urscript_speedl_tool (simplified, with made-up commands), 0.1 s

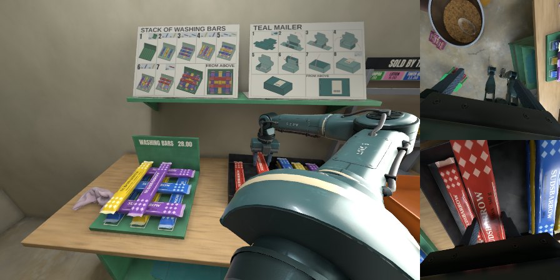R 239 387 541, 1 100 0, 99 -1 -13, 47. L -453 146 -53, 0 100 0, 57 0 82, 110. Base. Head -55 26. Camera 507, 0 44 90, 100 0 0

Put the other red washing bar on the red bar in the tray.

right: speedl(in_tool([0.002, -0.207, 0.019, 0.00, 0.00, 0.00]), a=5)
right: rq_move(170)
left: speedl(in_tool([0.000, 0.000, 0.000, 0.00, 0.00, 0.00]), a=5)
left: rq_move(0)
set_base([0.000, 0.000, 0.00])
set_head([0.00, 0.00])
